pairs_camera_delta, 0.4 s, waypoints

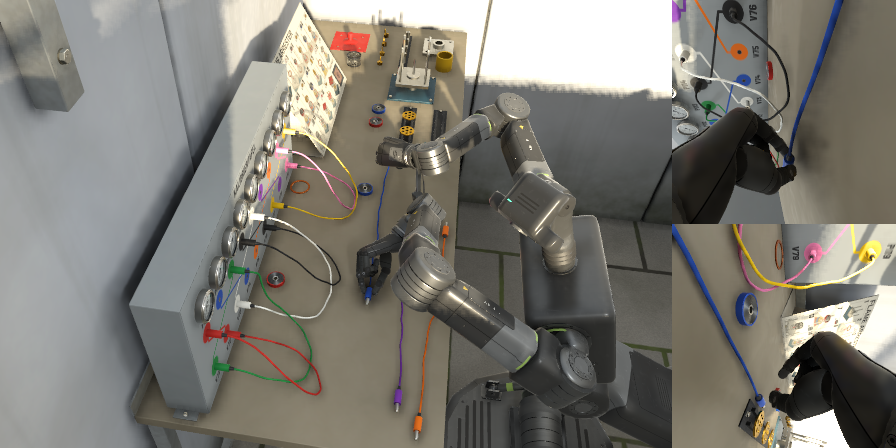R 152 -178 1759, 10 -8 99, -98 -17 9, 8, tips 15 30 125, 15 64 126, 6 44 74, -10 40 66, -22 39 60. L 77 151 1486, -15 99 -8, 99 15 -8, 2, tips 14 -34 124, 16 -59 126, 6 -44 66, -10 -40 59, -21 -40 53. Base. Camera 1182, 0 -71 -71

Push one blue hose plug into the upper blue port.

R: position x=+0 y=+0 z=+0 grip=-1 thumb thumb_x=+0 thumb_y=+0 thumb_z=+0 index index_x=+0 index_y=+0 index_z=+0 ring ring_x=+0 ring_y=+0 ring_z=+0 little little_x=+0 little_y=+0 little_z=+0 | L: position x=-12 y=+30 z=-43 rotation rx=+0.0 ry=-0.1 rz=-0.1 grip=-2 thumb thumb_x=+2 thumb_y=-9 thumb_z=-2 index index_x=+1 index_y=+8 index_z=-2 middle middle_x=+0 middle_y=+0 middle_z=-2 ring ring_x=+0 ring_y=-2 ring_z=-2 little little_x=+0 little_y=-1 little_z=-1 | base forward=+0 left=+0 turn_left=+0.0
